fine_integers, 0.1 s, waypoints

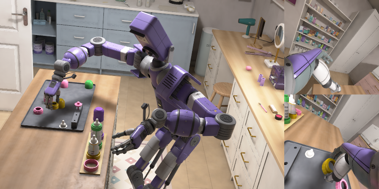R 556 -286 91, 0 0 -100, 80 60 0, 48, tips 15 12 124, 24 75 125, 7 75 125, -11 43 56. L 512 380 258, 81 -40 -42, -44 -90 0, 80, tips 15 1 124, 24 -94 125, 6 -94 125, -10 -41 66. Base. Camera 1128 1506 1155, -48 -75 -46, -86 49 10
55577,-28574,9075,14065,28051,-8,4789,1524,1238,12436,2423,7523,12522,654,7532,12516,-1077,4284,5580,51179,37963,25765,23907,-5575,15292,8037,1498,121,12418,2382,-9432,12524,589,-9399,12487,-984,-4051,6607,0,0,0

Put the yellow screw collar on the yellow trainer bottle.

55568,-28495,8995,14117,28094,49,3329,1581,2584,12263,2342,6915,12423,640,6782,12323,-1029,4246,5612,51199,38056,25689,23902,-5571,15291,8038,1505,96,12418,2407,-9464,12587,634,-9447,12535,-983,-4048,6579,443,2699,0
